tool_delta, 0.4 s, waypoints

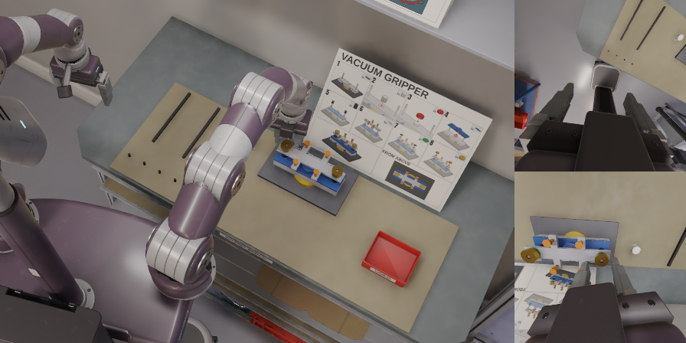R 123 1477 876, 0 100 -1, -96 0 27, 40. L -348 1257 858, 1 100 0, 97 0 -25, 94. Base. Camera 1627, 3 88 47, 100 -3 0

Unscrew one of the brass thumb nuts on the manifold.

R495503536 L501500500
